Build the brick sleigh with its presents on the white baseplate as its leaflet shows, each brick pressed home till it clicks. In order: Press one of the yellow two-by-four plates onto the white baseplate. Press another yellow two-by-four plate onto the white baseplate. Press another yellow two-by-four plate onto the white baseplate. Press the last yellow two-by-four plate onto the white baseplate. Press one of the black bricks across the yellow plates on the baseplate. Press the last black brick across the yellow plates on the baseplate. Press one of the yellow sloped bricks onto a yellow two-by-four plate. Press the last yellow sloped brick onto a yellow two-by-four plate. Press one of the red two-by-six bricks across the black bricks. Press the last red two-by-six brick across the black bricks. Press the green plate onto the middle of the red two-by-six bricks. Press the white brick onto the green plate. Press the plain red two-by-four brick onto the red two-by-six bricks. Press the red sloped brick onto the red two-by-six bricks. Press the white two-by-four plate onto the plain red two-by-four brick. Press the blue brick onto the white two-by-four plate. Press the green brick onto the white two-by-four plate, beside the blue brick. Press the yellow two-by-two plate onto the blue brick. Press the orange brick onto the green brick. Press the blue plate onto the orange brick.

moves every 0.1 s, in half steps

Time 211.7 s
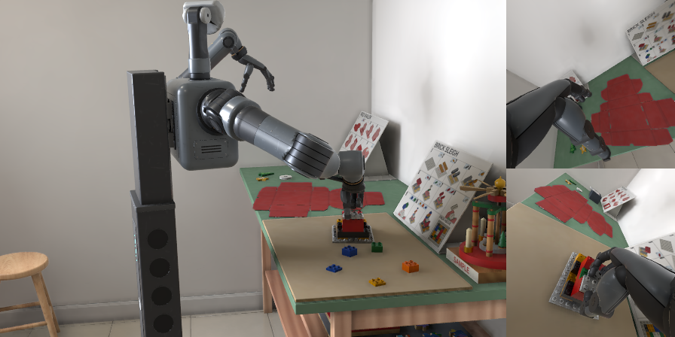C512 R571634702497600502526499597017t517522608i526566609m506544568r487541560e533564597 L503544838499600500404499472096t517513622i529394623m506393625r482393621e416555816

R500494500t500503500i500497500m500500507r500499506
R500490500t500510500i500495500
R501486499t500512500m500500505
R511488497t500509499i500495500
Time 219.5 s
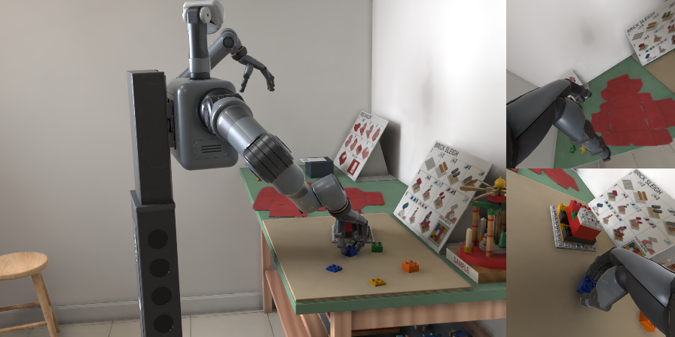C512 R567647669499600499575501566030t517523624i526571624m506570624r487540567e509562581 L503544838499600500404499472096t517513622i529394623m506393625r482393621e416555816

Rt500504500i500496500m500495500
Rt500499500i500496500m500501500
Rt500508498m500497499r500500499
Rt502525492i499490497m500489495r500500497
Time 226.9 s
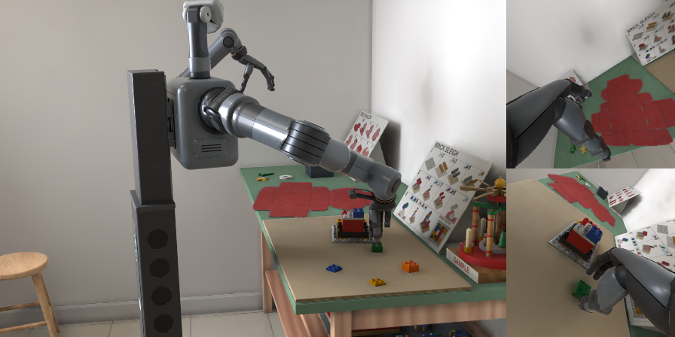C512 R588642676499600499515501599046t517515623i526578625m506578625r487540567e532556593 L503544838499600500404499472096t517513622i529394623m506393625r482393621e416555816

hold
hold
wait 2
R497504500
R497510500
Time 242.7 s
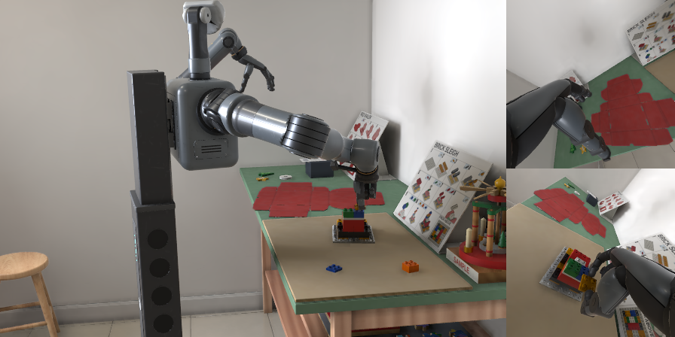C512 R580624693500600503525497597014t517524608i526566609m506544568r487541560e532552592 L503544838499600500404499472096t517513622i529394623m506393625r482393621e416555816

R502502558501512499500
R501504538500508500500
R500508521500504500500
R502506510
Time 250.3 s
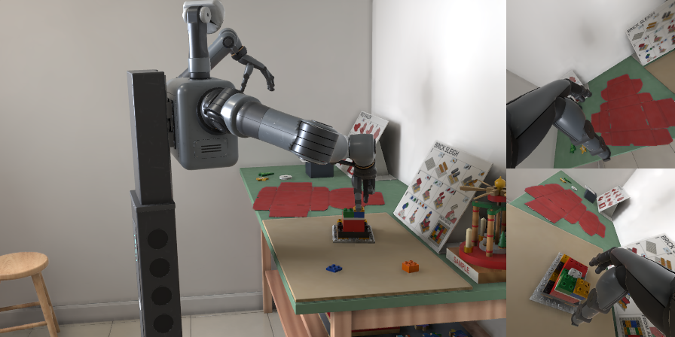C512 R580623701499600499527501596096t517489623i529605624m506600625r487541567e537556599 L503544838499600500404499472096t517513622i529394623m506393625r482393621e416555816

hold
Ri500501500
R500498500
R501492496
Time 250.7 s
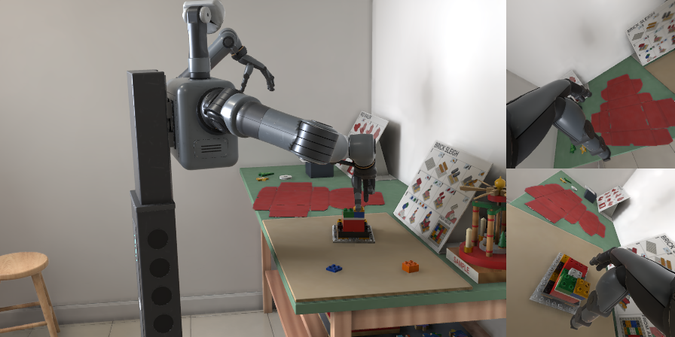C512 R580623701499600499527501596096t517487622i529607623m506607625r487541567e537556599 L503544838499600500404499472096t517513622i529394623m506393625r482393621e416555816

R505482488500496500500t500507502i500498501m500499500
R511480467500490500500t500515502i499493502m500493500
R521482441500482500500t500518502i499489502m500489500
R527490419500478500500t500513501i499488501m500489500
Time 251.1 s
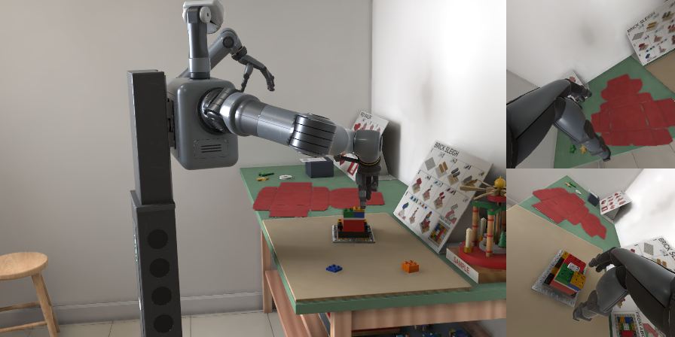C512 R583619693500600499520501598083t517500624i528599625m506600625r487541567e535551595 L503544838499600500404499472096t517513622i529394623m506393625r482393621e416555816

R529498411500474500500t500511500i499490500m500489500
R532500408499472501500t500511500i499491499m500488500
R532500408499472501500t500506500i499491500m500488500
R532500408500472500500t500505500i499490500m500489500
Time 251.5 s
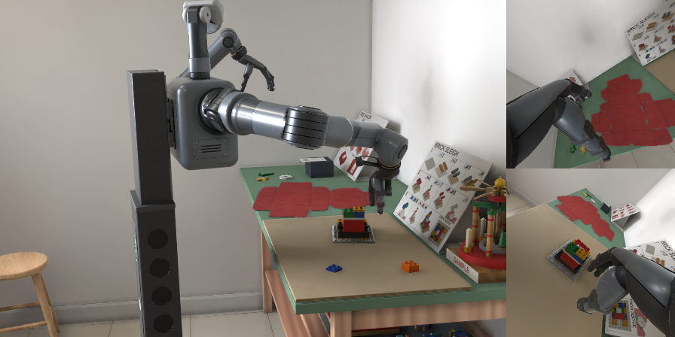C512 R590619673499600499500501600056t517513624i527586625m506585625r487541567e531546591 L503544838499600500404499472096t517513622i529394623m506393625r482393621e416555816

R533500406500472500500t500506499i500498500m500498499e497496497
R533504403499472501500t499498500i500500499m500499500e501502501
R533510406499474501500t499500500i500497500m500498500e506506505
R529526413499474501500t501512498i499491499m500491499r500500499
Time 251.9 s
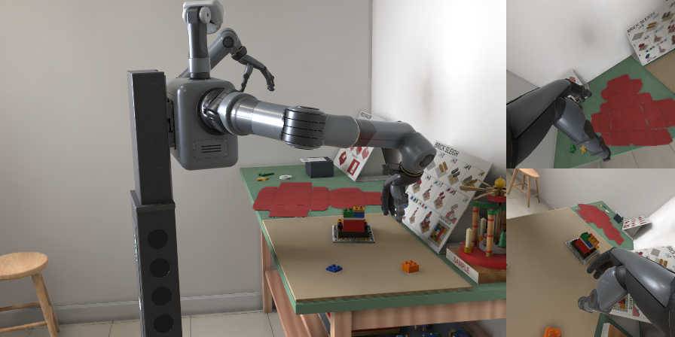C512 R597620652499600500479500598050t517514624i527581625m506580625r487541567e531547591 L503544838499600500404499472096t517513622i529394623m506393625r482393621e416555816

R527540422500476500500t500500499i500499500m500499500r500499500
R522558436499482499500t500498500i500499500m500501500
R519572449497486500500i500502501r500500501
R511572467497490500500
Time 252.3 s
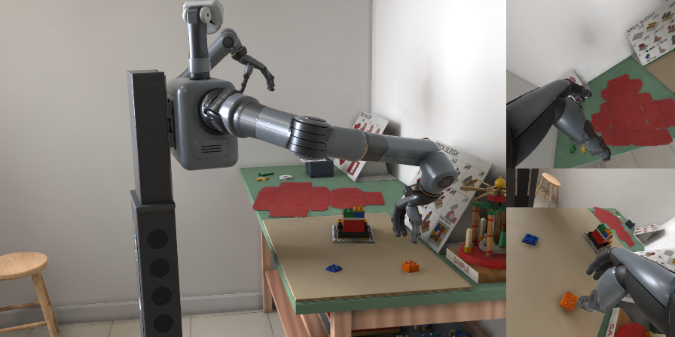C512 R602631638499600500465500594045t517516623i526578625m506578624r487540567e535555596 L503544838499600500404499472096t517513622i529394623m506393625r482393621e416555816

R508562483499494499500
R504544493i500500499
R501526499
R499512499
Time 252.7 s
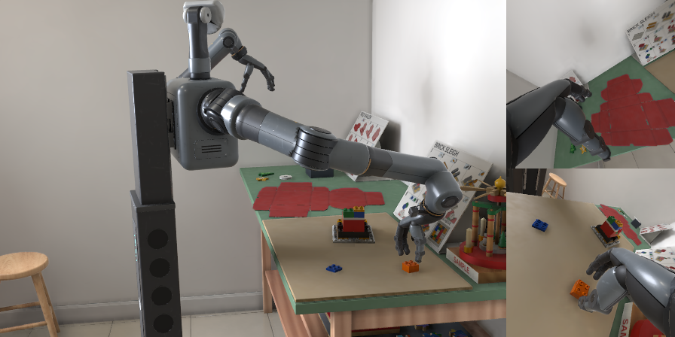C512 R603642635499600499462500593046t517516623i526578624m506578624r487540567e537560599 L503544838499600500404499472096t517513622i529394623m506393625r482393621e416555816

R499504501500500500500
R500500500
hold
R500500500
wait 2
R500504500
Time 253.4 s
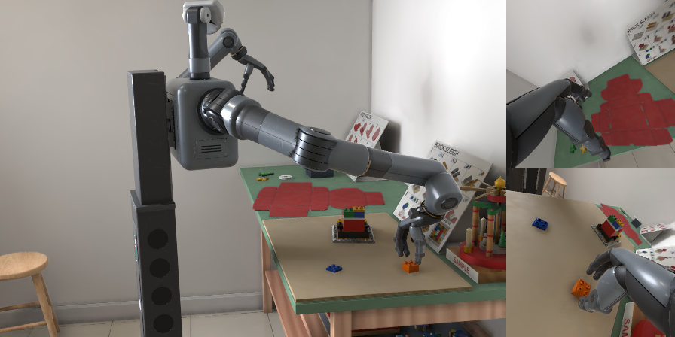C512 R603642635499600499462500593046t517516623i526578624m506578624r487540567e537561600 L503544838499600500404499472096t517513622i529394623m506393625r482393621e416555816

R499512499
R499522499
R500526500t500503500i500498500m500497500
R500522500t500505500i500496500m500495500
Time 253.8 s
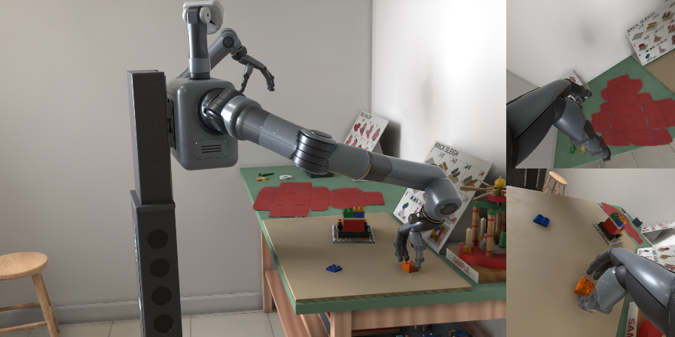C512 R603646635499600499462500593045t517516624i526578624m506578624r487540567e537563601 L503544838499600500404499472096t517513622i529394623m506393625r482393621e416555816

R500514500t500505500i500496500
R500506500t500504500i500496500m500495500
R500502500t500504500i500496500m500495500
Rt500504500i500496500m500495500
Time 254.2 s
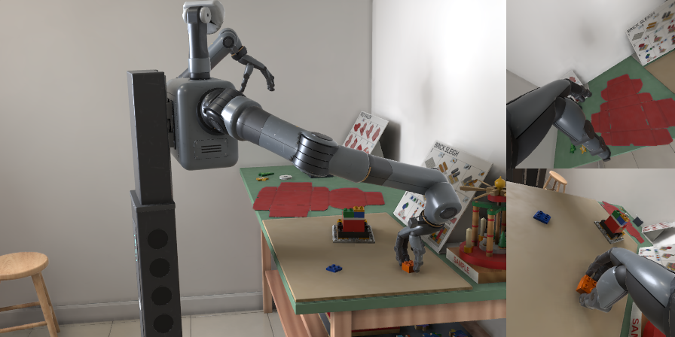C512 R603648635499600499462500593032t517522624i526572624m506570624r487540567e538564602 L503544838499600500404499472096t517513622i529394623m506393625r482393621e416555816

Rt500504500i500496500m500495500
Rt500501500i500496500m500498500
Rt500499500i500496500m500501500
Rt500502499i500501500m500499499
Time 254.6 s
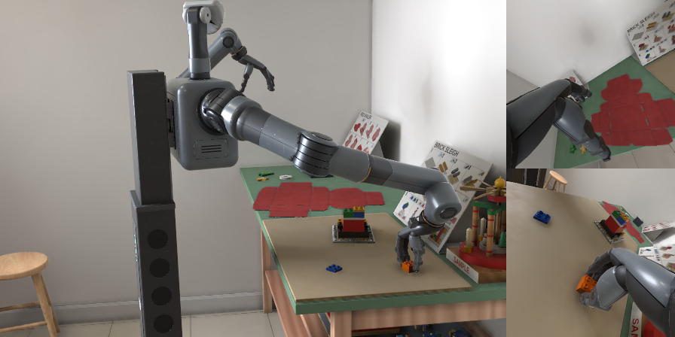C512 R603648635499600499462500593030t517522624i525569624m506569625r487540567e538564602 L503544838499600500404499472096t517513622i529394623m506393625r482393621e416555816

Rt501518496i500495499m500492497r500500498
Rt503533489i499487496m500484494r500500497
R500494500t505540482i498480493m500479491r500500497e500490497
R500486500t505538483r500500497e500486494
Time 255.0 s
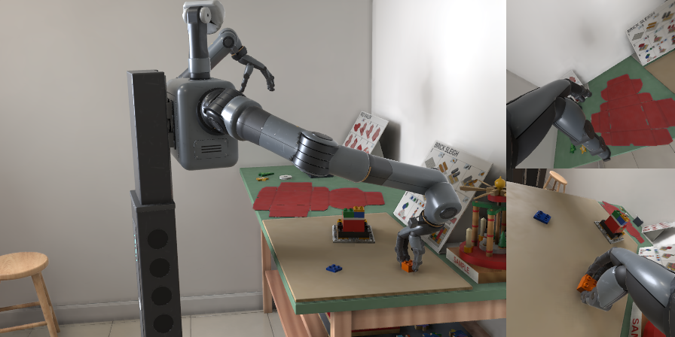C512 R603648635499600499462500593025t517527623i526569624m506568624r487540564e538563602 L503544838499600500404499472096t517513622i529394623m506393625r482393621e416555816

R500472500t505538483i498479493m500479491r500500497e498482490
R499460499r500500497
R499446499r500500497
R499434501
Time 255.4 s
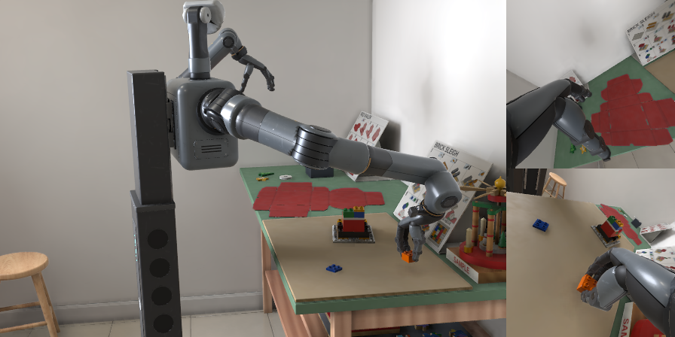C512 R603638635499600499462501593025t516527623i526569624m506568624r487540560e536557597 L503544838499600500404499472096t517513622i529394623m506393625r482393621e416555816

R497426506r500501497
R492424515500502500500
R481434539500508500500
R468446565500514500500r500501498e480460477
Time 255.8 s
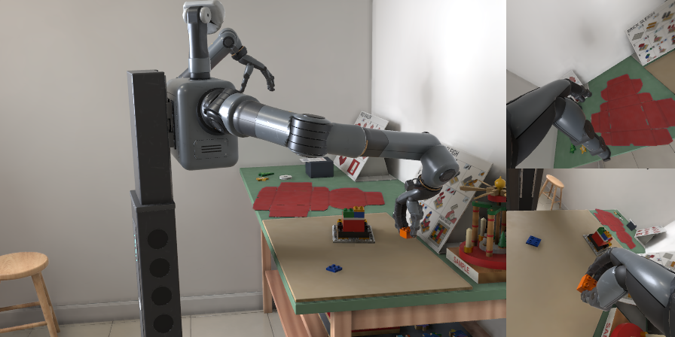C512 R601624640500600499465501594025t516527623i526569624m506568624r487541558e533551593 L503544838499600500404499472096t517513622i529394623m506393625r482393621e416555816

R459462582501518501500e482464481
R457474587501518501500
R455488592501518501500
R455496592500518500500
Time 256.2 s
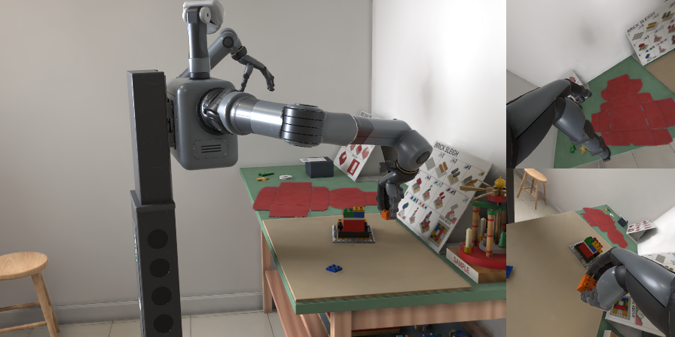C512 R592618658499600499478501598025t516527623i526569624m506568624r487542556e530545590 L503544838499600500404499472096t517513622i529394623m506393625r482393621e416555816

R457500590500520500500
R457498590503520500500
R455500592503518500500
R455500592500518500500e515506511
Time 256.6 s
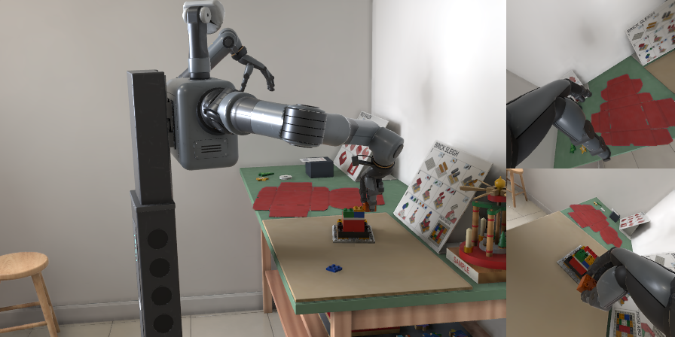C512 R581618681499600499494501600025t516527623i526569624m506568624r487542556e532546592 L503544838499600500404499472096t517513622i529394623m506393625r482393621e416555816

R458500586500518500500e521510519
R462500579501518499500e518514516
R467502567503516500500
R475502552501512501500
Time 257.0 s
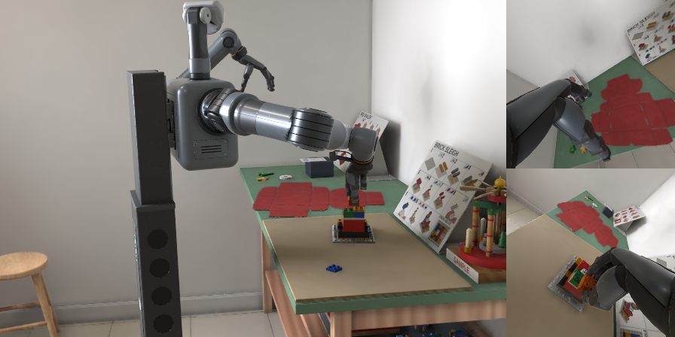C512 R573618696499600499505501600025t516527623i526569624m506568624r487542556e535549595 L503544838499600500404499472096t517513622i529394623m506393625r482393621e416555816

R483508533
R490514520500504500500
R495510509
hold
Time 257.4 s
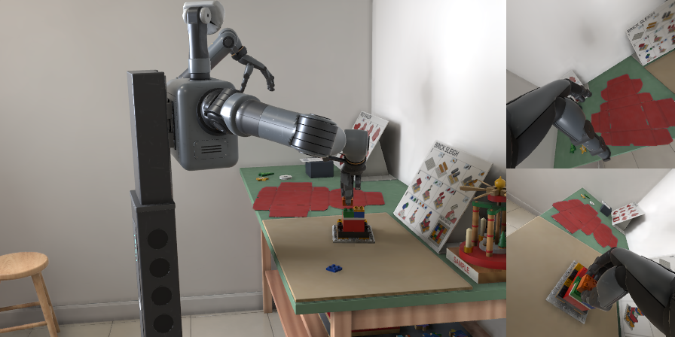C512 R571620701499600499509501600025t516527623i526569624m506568624r487542556e537552597 L503544838499600500404499472096t517513622i529394623m506393625r482393621e416555816

R501500499501500499500
hold
hold
hold
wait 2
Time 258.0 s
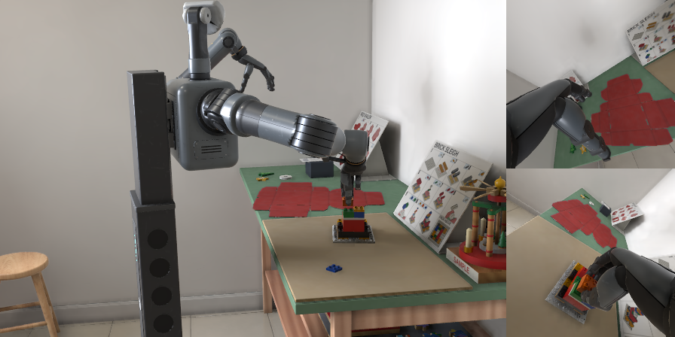C512 R571620701499600500509500600025t516527623i526569624m506568624r487542556e537552597 L503544838499600500404499472096t517513622i529394623m506393625r482393621e416555816

R500502497501500501500
R501504496
R501510499501500501500
R500514500
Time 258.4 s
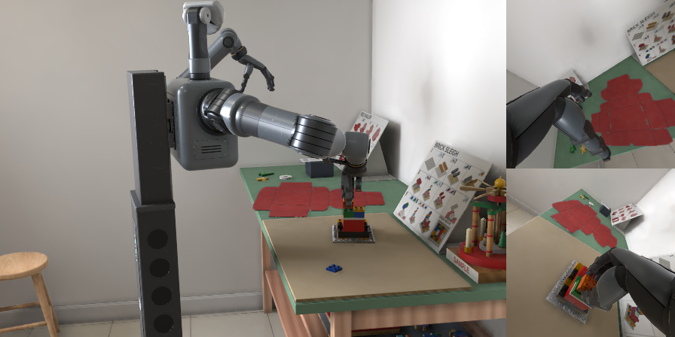C512 R571622701498600501509500600025t516527623i526569624m506568624r487542556e536553597 L503544838499600500404499472096t517513622i529394623m506393625r482393621e416555816

R501512501
R503510503
R503508503
R501506501
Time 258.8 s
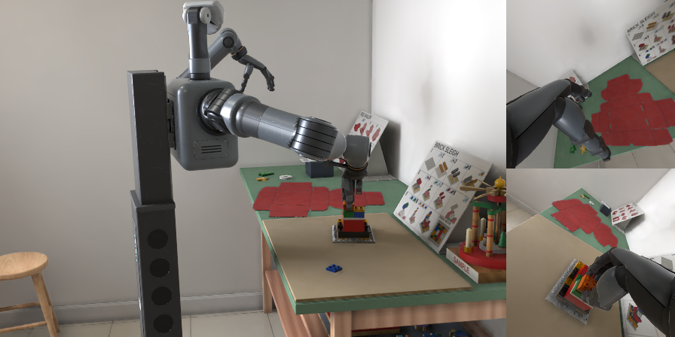C512 R572624701498600501509500600025t516527623i525569624m506568624r487542556e537554597 L503544838499600500404499472096t517513622i529394623m506393625r482393621e416555816

R500510500
R499514499t507538483r500501500
R499522499
R501526499
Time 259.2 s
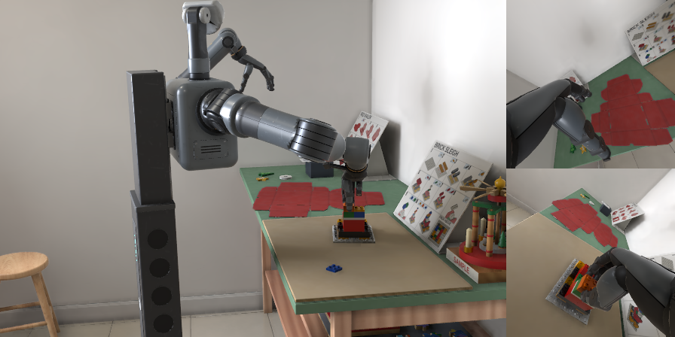C512 R572625701499600501508499600025t517526623i525568624m506568624r486543556e537555598 L503543838499600500404499472096t517513622i529394623m506393625r482393621e416555816

R500530497t505539482i498481494
R500532497
R500534497
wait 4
R500522497t502521494i499490498m500490497
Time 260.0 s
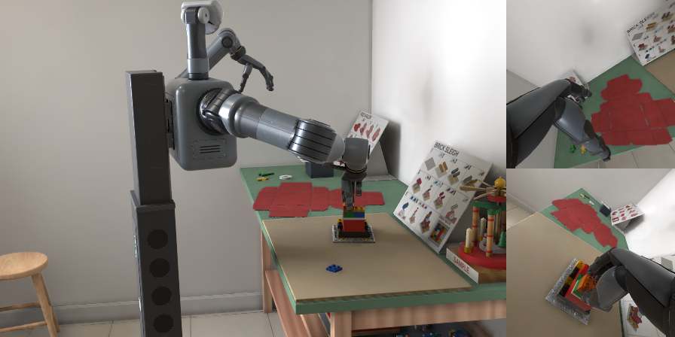C512 R572625701500600502508498600025t516526623i525568624m506567623r486543556e537556598 L502543837500600500404500472096t517513622i529394623m506393625r482393621e416555816

R500512497t500501500i500499500m500499500
R500506497t500499500i500501500m500501500
R500500497t500499500i500502500m500501500
R500498497t500499500i500502500m500502500
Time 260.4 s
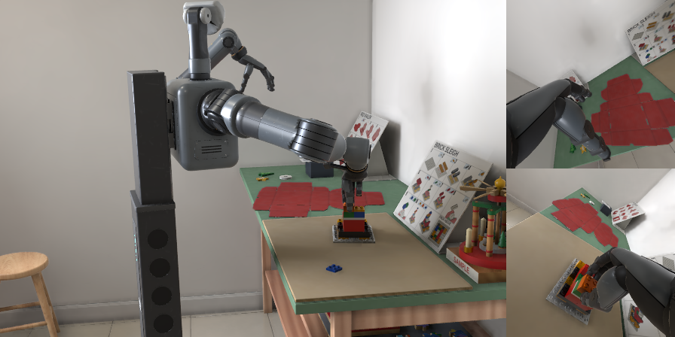C512 R572625701499600501509500600030t516524623i526570624m506569624r486543556e537555598 L503544838499600500404499472096t517513622i529394623m506393625r482393621e416555816

R500498497t500498500i500502500m500502500
R500494497t500492500i501508500m500508500r500499504 L501500499
R499488499t500493500m500509500r500497506
R500480500m500505500r500497507
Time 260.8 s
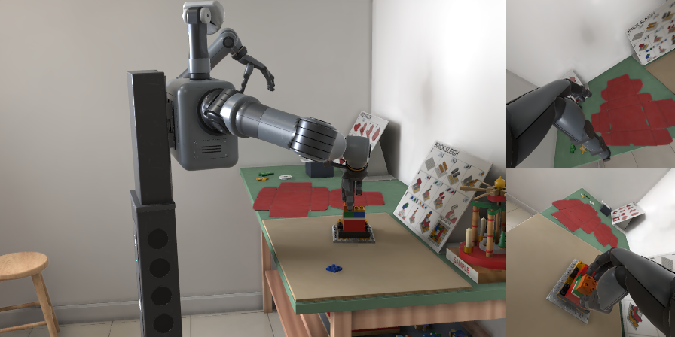C512 R571624701498600501509500600043t516518623i526577624m506577624r487541560e537554597 L504544838499600500404499472096t517513622i529394623m506393625r482393621e416555816

R500478500i500500501r500499505
R500484500i500499500m500499500r500500504
R499490501 L497500500
Rr500500502
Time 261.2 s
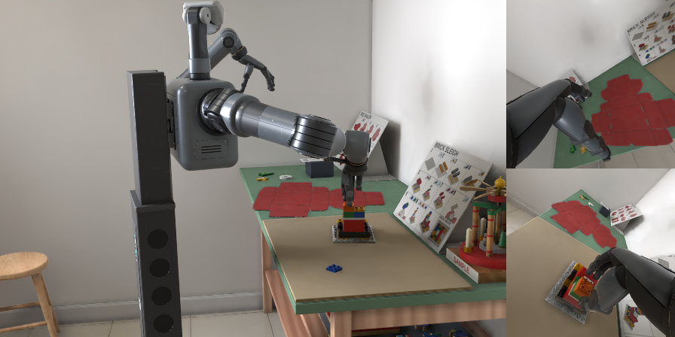C512 R571620701498600501509499600045t516516623i526577624m506578624r487540566e537553597 L503544838499600500404499472096t517513622i529394623m506393625r482393621e416555816

R500498500
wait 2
Rt501500501i500501501m500499500
Rt501494502i501508502m500490497
Rt500483501i501518501m500473479
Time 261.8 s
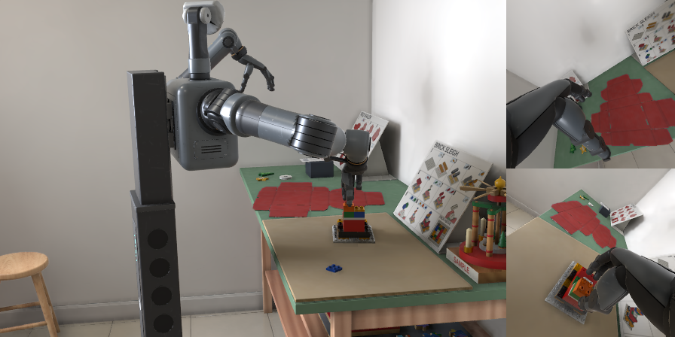C512 R571620701498600501509500600047t517514624i527580626m506574623r487540567e537553597 L503544838499600500404499472096t517513622i529394623m506393625r482393621e416555816

Rt500476499i502521500m500471464
Rt500478497i502519497m500481460
Rm500493477
Rm500497491
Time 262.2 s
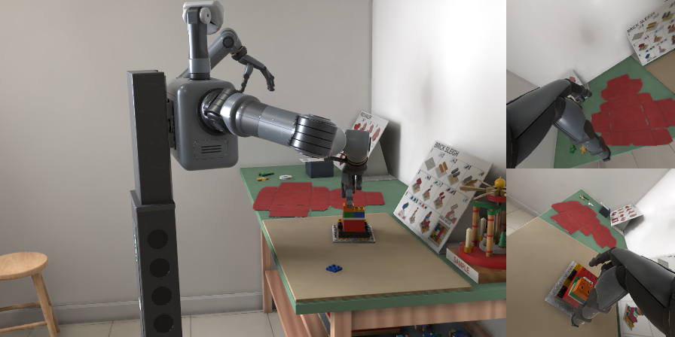C512 R571620701498600501509500600069t517489622i529604624m506545580r487540567e537553597 L503544838499600500404499472096t517513622i529394623m506393625r482393621e416555816

Rm500499495
hold
R498500493500498500500
R493500478500494500500m500500499
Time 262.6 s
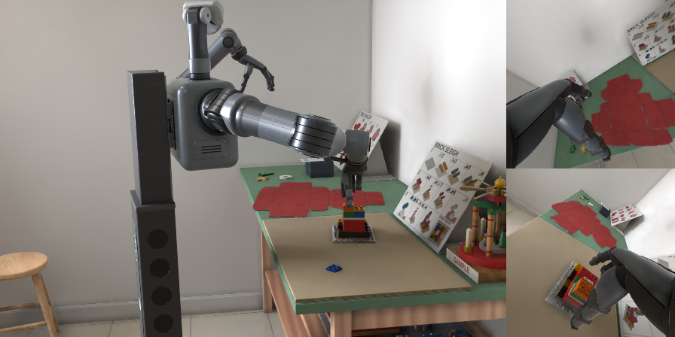C512 R571620700499600501508500600071t517487622i529606623m506544576r487540567e536552596 L503544838499600500404499472096t517513622i529394623m506393625r482393621e416555816

R486500455500486500500t500505502i499489502 L500500500
R478500429500476500500t500511502i498483500
R473500411501472501500t500511501i499485497
R469500405501470501500t500511500i499488490
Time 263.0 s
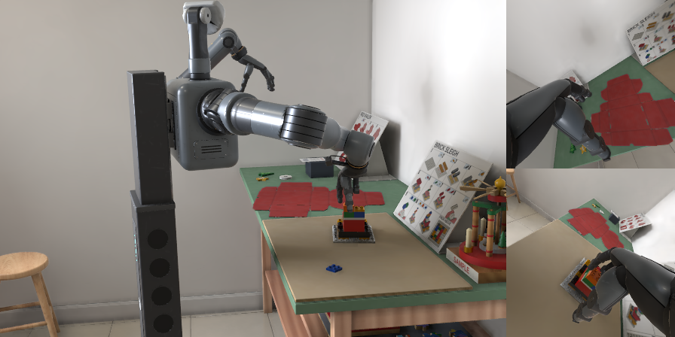C512 R567620686498600501493499600053t517497624i527589623m506544575r487540567e529545589 L503544838499600500404499472096t517513622i529394623m506393625r482393621e416555816

R469502403501468501500t500510496i499488486
R471502404501466501500t500512489i499490489
R472504405501468501500t501512485i500497494
R471512404501468501500t500509489i500502500
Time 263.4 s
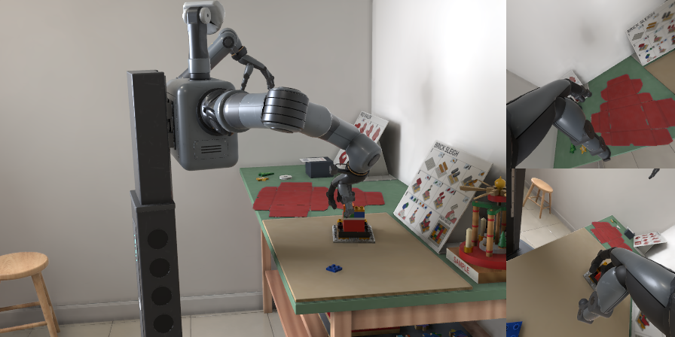C512 R561620666498600503469497595031t517512614i527576609m506544575r487540567e519534584 L503544838499600500404499472096t517513622i529394623m506393625r482393621e416555816

R471528407501468501500t500505500i499493498m500500498r500500499
R474544415501472501500t500498500i500498499m500500499r500500501
R479562427499476501500t500502498i500498499r500501500
R483576441499482501500t501512494i500492497m500500498r500500498
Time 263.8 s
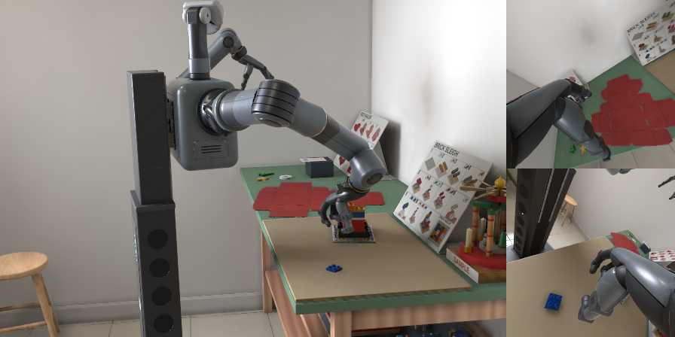C512 R555629647497600504450495586027t517515610i526574608m506544574r487540567e515532582 L503544838499600500404499472096t517513622i529394623m506393625r482393621e416555816

R488578460499488501500t500501498i500502501m500500501r500500499e513536501
R493568475500492500500r500500501e516536503
R498550487500496500500
R498534496t500498500i500502500r500500501
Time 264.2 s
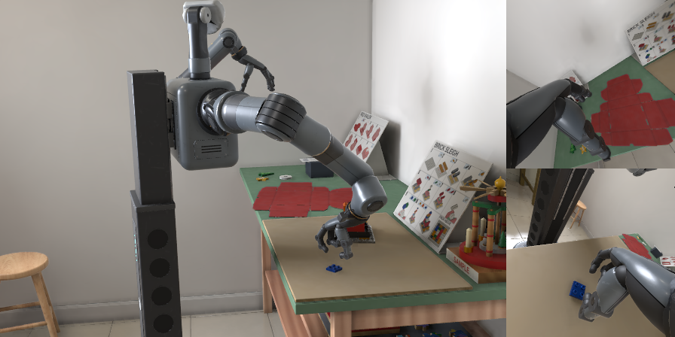C512 R553644641496600504444495583026t517517608i527575609m506544575r487541567e517540582 L503544838499600500404499472096t517513622i529394623m506393625r482393621e416555816

R500518500
hold
hold
hold
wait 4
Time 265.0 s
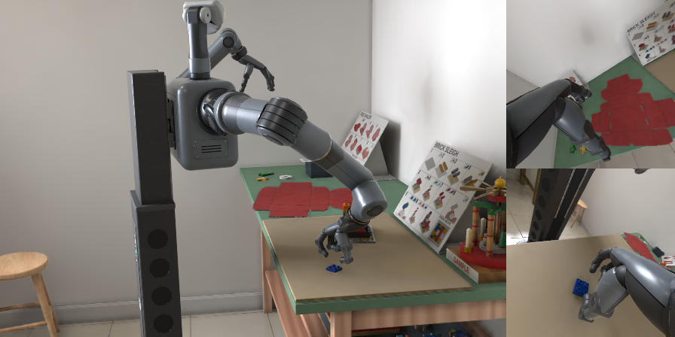C512 R553646641496600504444495583026t517517608i527576609m506544575r487541567e518542582 L503544838499600500404499472096t517513622i529394623m506393625r482393621e416555816

R499506499
R499514499
R500526500
R500532500t500503500i500497500
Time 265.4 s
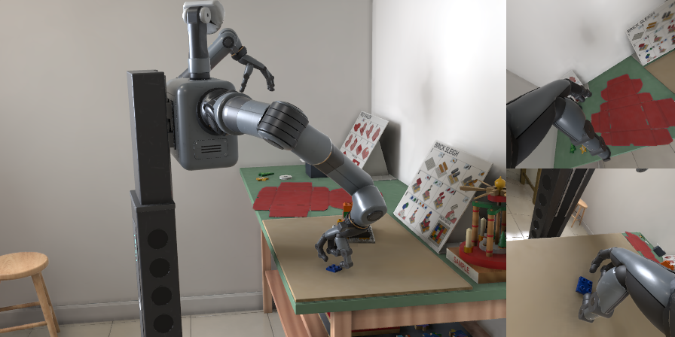C512 R553650641496600504444495583026t517517608i527576609m506544575r487541567e518544583 L503544838499600500404499472096t517513622i529394623m506393625r482393621e416555816

R500528500t500505500i500495500
R501518499
R500508500t500503500i500495500
R499504501i500495500
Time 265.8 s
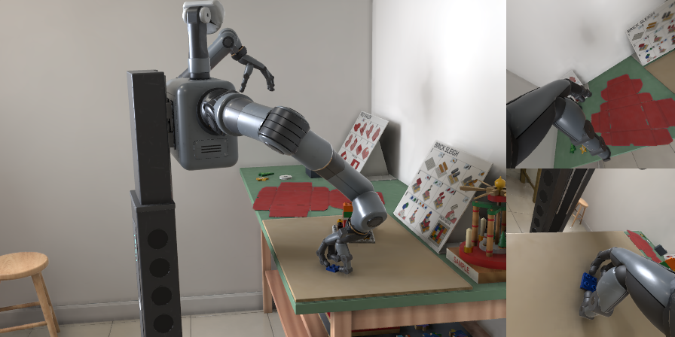C512 R553653640497600503444495583019t518521607i526569609m506544575r487541567e519547583 L503544838499600500404499472096t517513622i529394623m506393625r482393621e416555816

Rt500502500i500495500
Rt500503500i500495500
Rt500504500i500495500
Rt500501500i500499499
Rt500502500i500498499m500500498r500500498
Rm500500497r500500497
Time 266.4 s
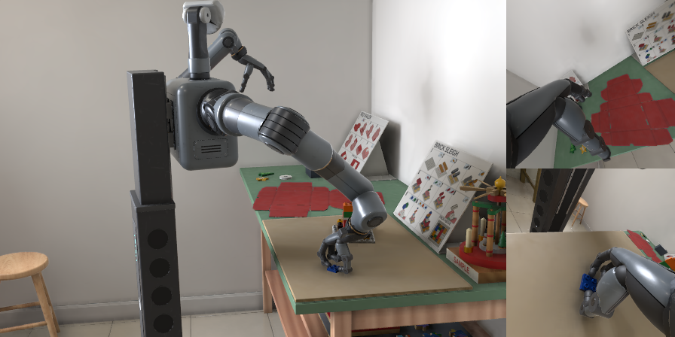C512 R553653640497600503444496583016t518523607i526565609m506544575r487540567e519547583 L503544838499600500404499472096t517513622i529394623m506393625r482393621e416555816

Rm500500497r500500497
Rm500500497r500500497
R497502503
R497500503m500500497r500500497
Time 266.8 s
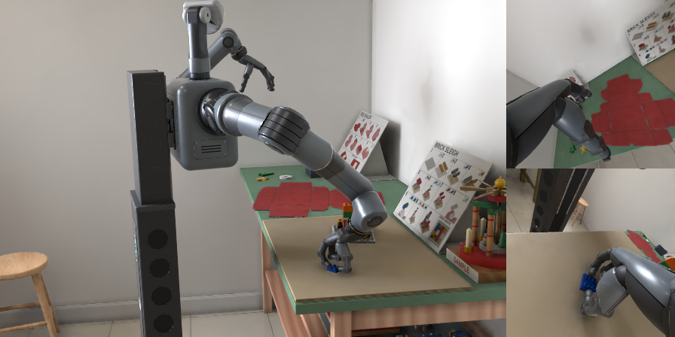C512 R553653640497600503444496583015t518523607i526566609m506544571r487541563e519547583 L503544838499600500404499472096t517513622i529394623m506393625r482393621e416555816

R497498500
R497494500
R499490501
R500482503t500502499i500496499m500500499r500501500
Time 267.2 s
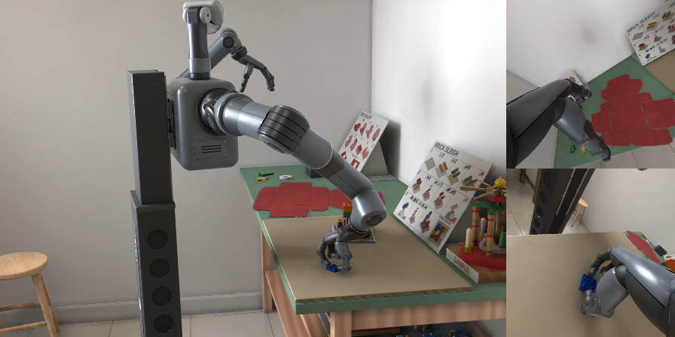C512 R553652641496600503444495583015t518524608i526565609m506544569r487541561e519546583 L503544838499600500404499472096t517513622i529394623m506393625r482393621e416555816

R503472505500502500500
R508460521500508500500
R512450540500516500500
R516440557500524500500
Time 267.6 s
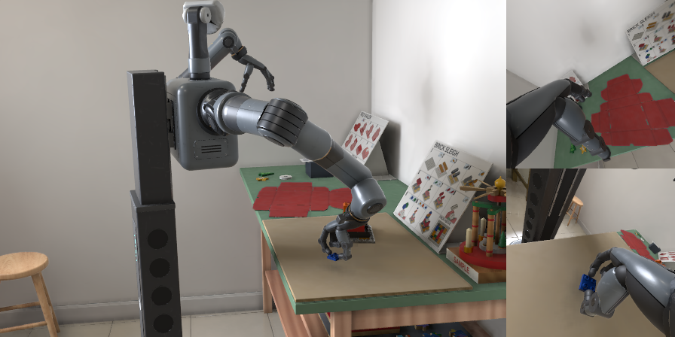C512 R554644645497600503450495586014t517524608i526566610m506544568r487541561e518541583 L503544838499600500404499472096t517513622i529394623m506393625r482393621e416555816

R522432571500530500500
R524432575500532500500
R524434578500532500500
R523442577500532500500
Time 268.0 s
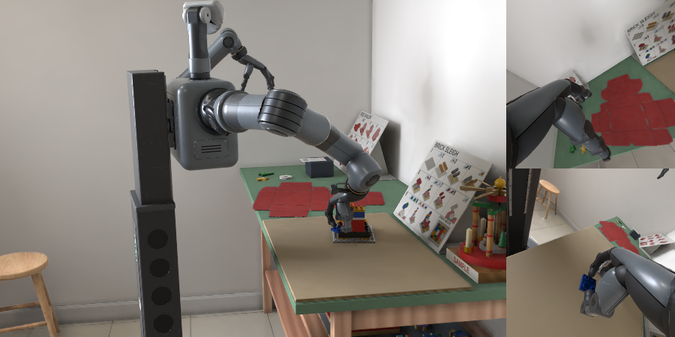C512 R560629662498600503471496596014t517524608i526566610m506544568r487541561e518537583 L503544838499600500404499472096t517513622i529394623m506393625r482393621e416555816

R524452575501532499500
R524464575501532499500e520508510
R525474577500532500500e531514517
R525484577500534500500e534526519 Le500498500
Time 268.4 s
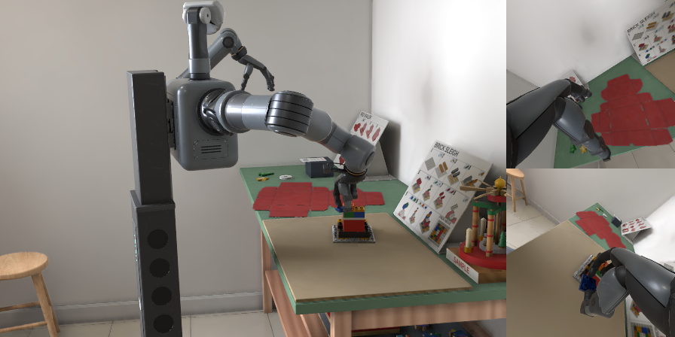C512 R565621678499600503495497600014t517524608i526566610m506544568r487541561e523538586 L503544838499600500404499472096t517513622i529394623m506393625r482393621e416556816

R524492578500534500500
R521496573503532500500
R519500563503528500500
R517500550501522499500
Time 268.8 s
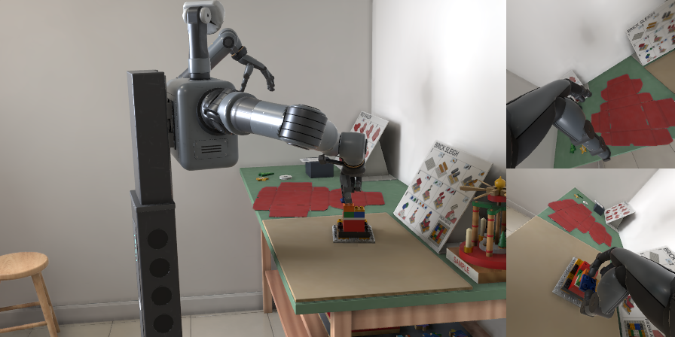C512 R570619694499600503518497598014t517524608i526566610m506544568r487541561e531547591 L503544838499600500404499472096t517513622i529394623m506393625r482393621e416555816

R515502540499518499500
R509506526500514500500
R504508517501508499500
R502506507
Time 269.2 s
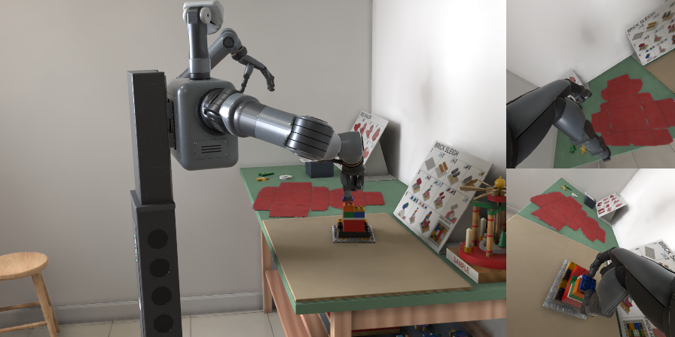C512 R572620701500600503528497596014t517524608i526566610m506544568r487541561e534554595 L503544838499600500404499472096t517513622i529394623m506393625r482393621e416555816

hold
hold
hold
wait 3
R501506499500498506500
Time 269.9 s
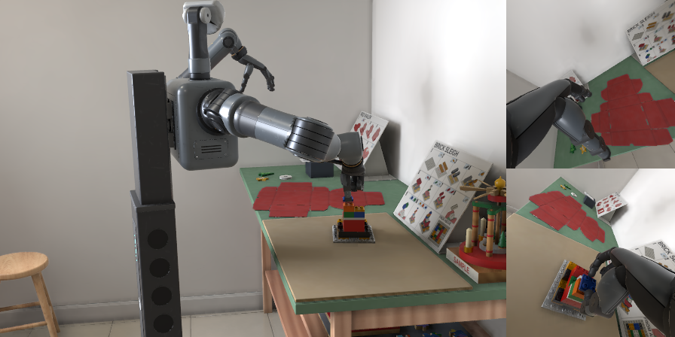C512 R572620701501600503528497596014t517524608i526566610m506544568r487541561e534554595 L503544838499600500404499472096t517513622i529394623m506393625r482393621e416555816

R503510497502496510500
R503508500502496507500
R503508503
R503508503
